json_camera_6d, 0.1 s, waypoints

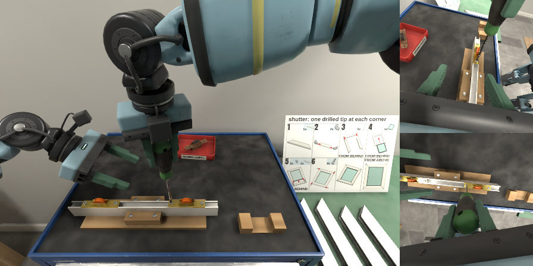R -73 48 358, 0 79 61, 94 -20 27, 34. L -172 92 433, 82 45 35, -1 63 -78, 70. Base. Head 0 38. Camera 480, 0 -79 -61
{"right": {"position": [-0.073, 0.048, 0.358], "rotation": [-0.335, -0.580, 0.743, 0.942, -0.205, 0.266], "gripper": 0.034}, "left": {"position": [-0.172, 0.092, 0.433], "rotation": [0.568, -0.638, -0.520, -0.007, 0.628, -0.778], "gripper": 0.070}, "base": [0.000, 0.000, 0.000], "head": [0.001, 0.661]}

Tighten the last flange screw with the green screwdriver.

{"right": {"position": [-0.073, 0.051, 0.360], "rotation": [0.393, -0.566, 0.725, 0.919, 0.235, -0.316], "gripper": 0.001}, "left": {"position": [-0.172, 0.092, 0.434], "rotation": [0.570, -0.638, -0.517, -0.005, 0.627, -0.779], "gripper": 0.070}, "base": [0.000, 0.000, 0.000], "head": [-0.005, 0.669]}
